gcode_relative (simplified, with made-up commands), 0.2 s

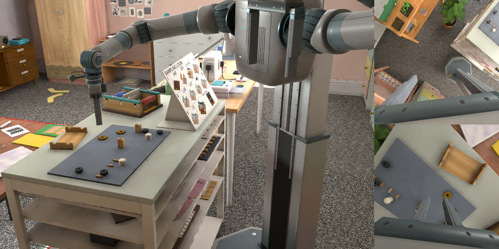R 604 -406 119, -1 0 -100, -22 -98 0, 41. L 384 419 495, 0 0 -100, 0 -100 0, 128. Base. Camera 923 1087 698, -41 -83 -38, -89 45 -2

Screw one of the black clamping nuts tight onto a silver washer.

T1 G91 G1 X26.6 Y39.2 Z-1.6 A0.1 B0.0 C3.7 S40.5
